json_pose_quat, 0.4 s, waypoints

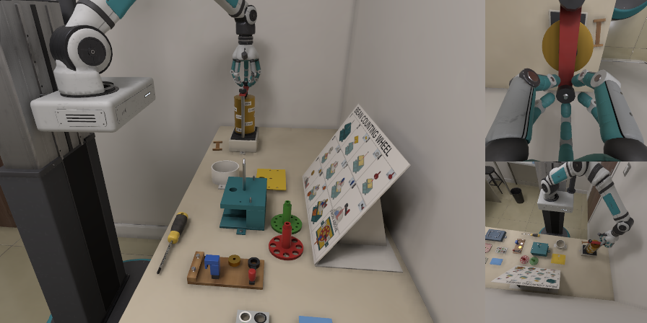R 453 498 256, 0 0 -100, -60 80 0, 40, tips 0 -28 146, 26 -9 146, 16 22 147, -16 22 146, -26 -8 146. Base. Camera 524 -811 525, -6 90 -44, 100 6 -1
{"arm": {"position": [0.453, 0.498, 0.256], "rotation": [0.001, 0.314, -0.949, 0.000], "gripper": 0.040, "thumb": [0.000, -0.028, 0.146], "index": [0.026, -0.009, 0.146], "middle": [0.016, 0.022, 0.147], "ring": [-0.016, 0.022, 0.146], "little": [-0.026, -0.008, 0.146]}, "base": [0.000, 0.000, 0.000]}

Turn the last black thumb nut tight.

{"arm": {"position": [0.453, 0.498, 0.257], "rotation": [0.003, 0.669, -0.743, 0.001], "ring": [-0.017, 0.023, 0.147]}}
